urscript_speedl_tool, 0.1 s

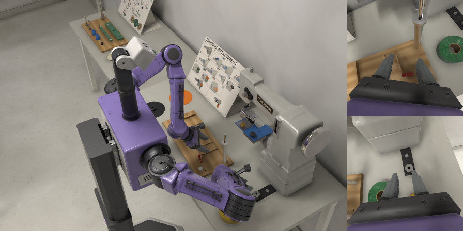R 232 1510 1069, 57 77 30, 46 0 -89, 34. L 62 1497 1312, 64 75 16, -3 24 -97, 58. Base. Camera 1627, -4 70 71, 100 6 0

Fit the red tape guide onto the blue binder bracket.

speedl(in_tool([0.000, 0.000, 0.000, 0.00, 0.00, 0.00]), a=5) # right
rq_move(162) # right
speedl(in_tool([-0.071, 0.016, -0.001, 0.06, 0.15, -0.64]), a=5) # left
rq_move(98) # left
set_base([0.000, 0.000, 0.00])
